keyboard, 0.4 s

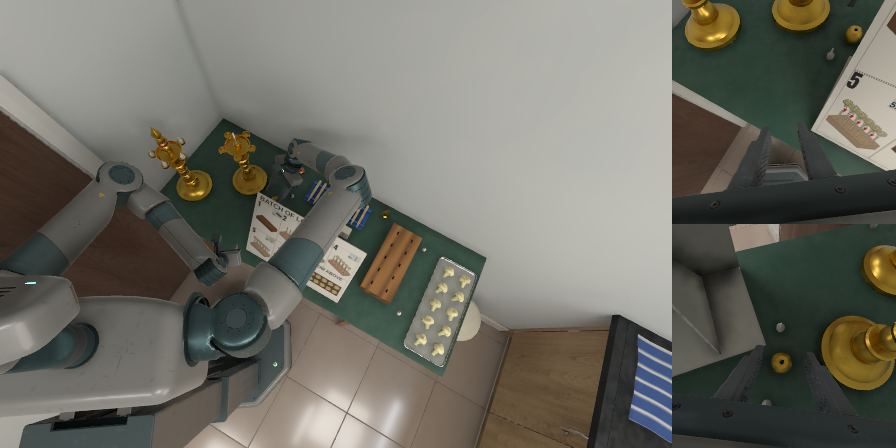R -151 1154 536, -42 86 -28, -54 0 84, 60. L -300 1141 303, -7 87 49, 99 0 13, 39. Base. Camera 1227, 8 94 34, 100 -9 0

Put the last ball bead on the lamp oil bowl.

R> f1
